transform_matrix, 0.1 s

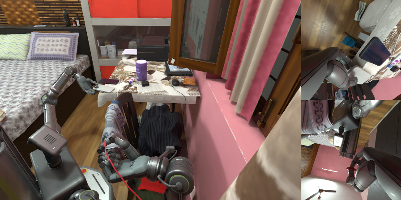R 192 -377 1023, -26 79 56, -57 34 -75, 0, tips 21 47 127, 23 70 129, 7 53 75, -12 51 67, -26 49 61. L 514 420 762, 38 -93 0, -13 -5 99, 37, tips 18 -28 148, 25 -83 149, 4 -84 149, -15 -84 144, -32 -86 130. Camera 72 -736 1400, 55 63 -55, 75 -66 0
right matrix: 0.779 -0.570 -0.260 0.192 0.511 0.338 0.790 -0.377 -0.363 -0.748 0.555 1.023; gripper: 0.000; thumb: 0.021 0.047 0.127; index: 0.023 0.070 0.129; middle: 0.007 0.053 0.075; ring: -0.012 0.051 0.067; little: -0.026 0.049 0.061
left matrix: 0.917 -0.132 0.375 0.514 0.372 -0.054 -0.927 0.420 0.143 0.990 0.000 0.762; gripper: 0.037; thumb: 0.018 -0.028 0.148; index: 0.025 -0.083 0.149; middle: 0.004 -0.084 0.149; ring: -0.015 -0.084 0.144; little: -0.032 -0.086 0.130

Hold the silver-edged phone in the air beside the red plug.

right matrix: 0.779 -0.570 -0.260 0.192 0.511 0.339 0.790 -0.377 -0.362 -0.748 0.556 1.023; thumb: 0.024 0.064 0.116; index: 0.025 0.051 0.118; ring: -0.012 0.051 0.066; little: -0.025 0.049 0.062
left matrix: 0.912 -0.132 0.388 0.517 0.385 -0.045 -0.922 0.415 0.139 0.990 0.010 0.762; gripper: 0.029; thumb: 0.018 -0.033 0.148; index: 0.025 -0.079 0.149; middle: 0.004 -0.080 0.149; ring: -0.015 -0.081 0.144; little: -0.032 -0.083 0.130
